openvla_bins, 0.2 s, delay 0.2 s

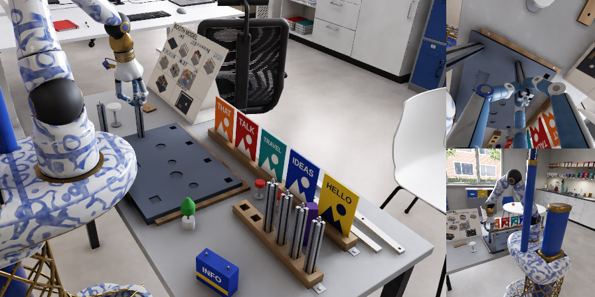R -282 -151 1301, 8 80 59, 86 -35 36, 11, tips 0 -9 143, 15 4 145, -14 6 144. Base. Camera 735, 2 -84 -54

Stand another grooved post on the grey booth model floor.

129 116 120 128 128 128 30 128 126 128 129 128 128 126 129 129 128 128 128
